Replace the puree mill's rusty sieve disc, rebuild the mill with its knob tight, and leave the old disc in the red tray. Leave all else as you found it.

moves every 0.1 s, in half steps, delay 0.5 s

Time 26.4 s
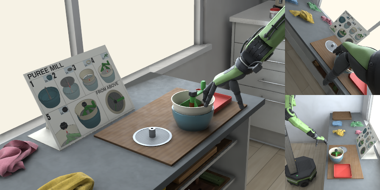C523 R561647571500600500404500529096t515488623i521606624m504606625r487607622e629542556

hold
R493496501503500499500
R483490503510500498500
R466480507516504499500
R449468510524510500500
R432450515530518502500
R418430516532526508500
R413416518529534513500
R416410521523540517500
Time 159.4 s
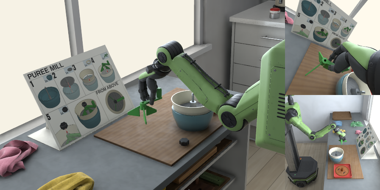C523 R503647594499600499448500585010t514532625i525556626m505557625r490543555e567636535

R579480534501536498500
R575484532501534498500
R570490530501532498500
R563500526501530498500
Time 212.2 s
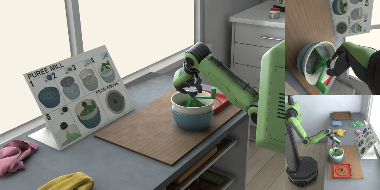C523 R539651613546575546414524546027t515518624i515576625m506543574r490540566e588639541

Rt500504500i500495500
R500502500t500504500i500495500
R500502500499502502500t500499500i500495500
R499500502493514506500t500501500i500499500
R500500504485526509500t501508498i501492498m500500499r500500499
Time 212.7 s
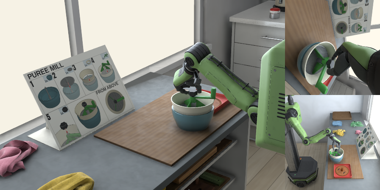C523 R539651613546576546414524546021t515522624i515572625m506543574r490540566e588639540

R499498506481536513500t501516496i502485495m500500497r500500497
R501498507479546517500t502521494i503480493
R501498507478554519500i503481494m500500497r500500497
R503496508479564521500m500500497r500500497
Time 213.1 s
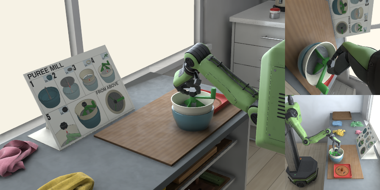C523 R539652613546577545415524547018t515523625i515568626m506543574r490540566e587639541

R505496509482574525500m500500497
R506496507485584528500m500500497r500500497
R508498506490594531500
R509498504495598531500m500500497r500501497
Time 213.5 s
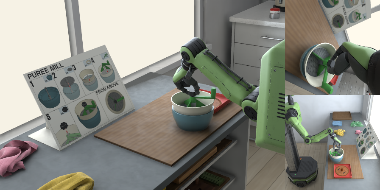C523 R539652613547587518430524568015t515525624i516566625m506543571r490540563e581633545

R509498500501598531500
R508498497506596529500m500500497r500501498
R509498495511588529500
R505498494514578528500
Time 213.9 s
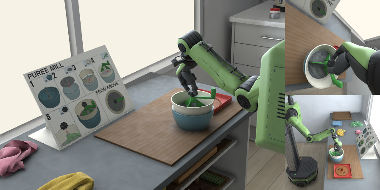C523 R539652614523595480483524596015t515525624i516566625m506543567r490540559e579627550

R503500493515560525500m500501499r500501499
R503500493515544520500
R501498494516532518500
R499500493517524516500
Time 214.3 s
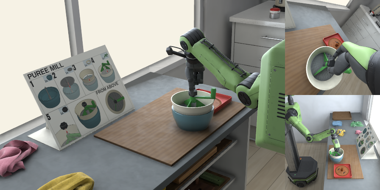C523 R540652614489597479539524589015t515525624i516566625m506543564r490541557e582628550

R499500493519518517500
R499498493520516520500
R498498495514510513500
hold
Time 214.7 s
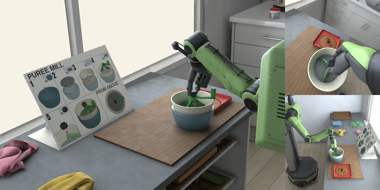C523 R540652614467595500568524569015t515525624i516566625m506544563r490542556e587632547

hold
R496496498498500499500t503514497i501486496m500501500r500501500
R498496499t501505499i500495499m500501500
R498496499503500503500t500499500i500501500m500499500r500499500
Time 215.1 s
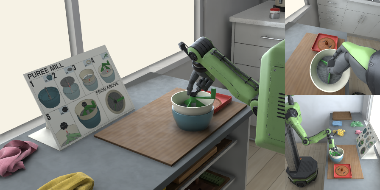C523 R541652613456588518574524562015t514526624i516566625m506544563r490542556e592637544

R498494499t500498500i500502500m500499500r500499500
R497492503489492491500t501497500i501503500
R495492506473480477500t501496500i501504500
R493496506474476475500t501495500i500505500m500499505r500499504
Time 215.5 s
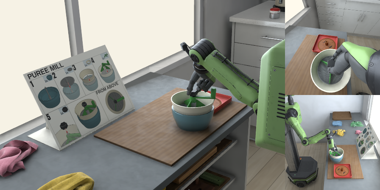C523 R541652613456588518574524562015t514525624i516567625m506545563r490543556e592637544

R496498505480474480500i499504500m500500506r500498506
R498500504483462479500m500500506r500499508
R496498505482444476500i499502500m500500506
R493500506484426473500m500500505r500500504
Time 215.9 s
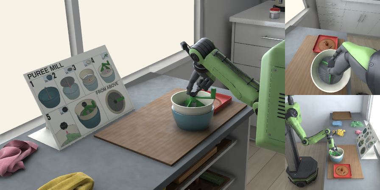C523 R540650614462592508572524565020t514522624i517571625m506544563r490542556e588633547

R492500503487414470500
R491500500492406470500
R490500498498400471500m500500501
R489500495503398469500
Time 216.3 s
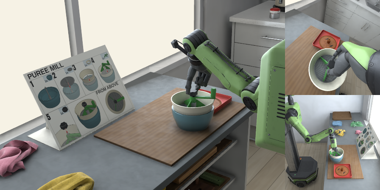C523 R540650614476596488558524578026t515518624i516574625m506544569r490540563e582628550

R490502493508402468500
R493502490514410469500
R496502489520418472500
R498502490521428474500
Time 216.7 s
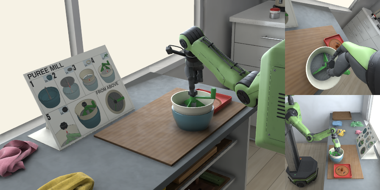C523 R540650614512596476503524597027t515518624i515576625m506544574r490540566e579626551

R498504490522438477500
R500506491524448482500
R499506493522458486500
R500504496513476491500
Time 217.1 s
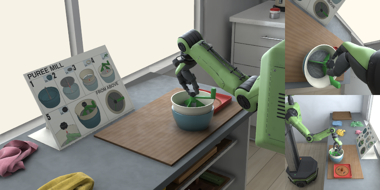C523 R539650614545589510438523575027t515518624i515576625m506543574r490540566e581631546

hold
hold
R500500500500500500500
hold
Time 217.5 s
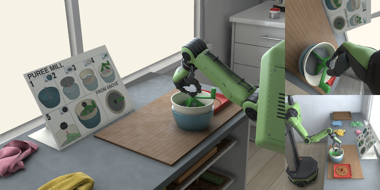C523 R539651613547578540417524551027t515518624i515576625m506543574r490540566e587638541

Rt500504500i500496500
Rt500505500
R498502499i500495500
Rt500504500i500495500
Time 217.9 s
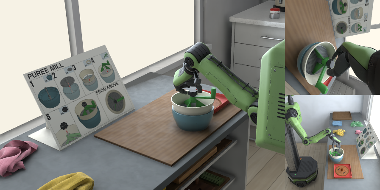C523 R539651613546576546414524546027t515518624i515576625m506543574r490540566e588639541

R501502498t500499500i500495500
R500504500i499495500
R500504500499502502500t501504499i500496499
R499500502491514505500t501512498i501490497m500500498r500500498
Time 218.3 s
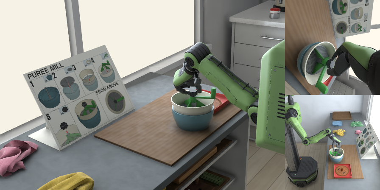C523 R539651613546576546414524546021t515521624i515572625m506543574r490540566e588639541

R500498504482530510500t502519496i503483495m500500497r500500497
R499498506478542514500t502520495i503481494m500500497
R501498507478552519500m500500497r500500497
R503498508478566523500i503482494m500500497r500500497
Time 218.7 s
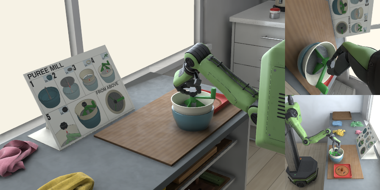C523 R539652613546576546414524546020t515521624i515569626m506543574r490540566e588639540

R503498508479576528500t501519495m500500497
R505498509482588529500m500500497r500500497
R507498508486598531500
R509498504493606534500t502519495i502482495m500500497r500501497
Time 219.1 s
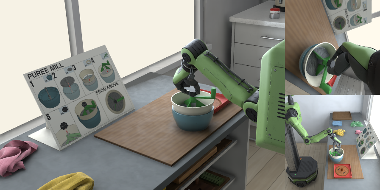C523 R539652613547586520429524566016t515524624i515567625m506544571r490540563e582634545

R511498501500608533500
R510498498506604531500m500500497
R509500495510596531500i503481494m500501498r500501499
R507500494515582529500
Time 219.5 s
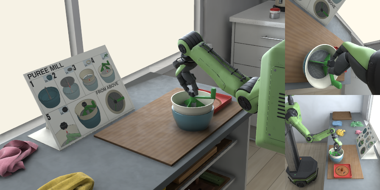C523 R539652614526595482478524595016t514524624i516567625m506544567r490540559e579627550

R505500494518566528500
R503500493518546524500m500501499r500501499
R501500494518530519500
R499500493520522520500
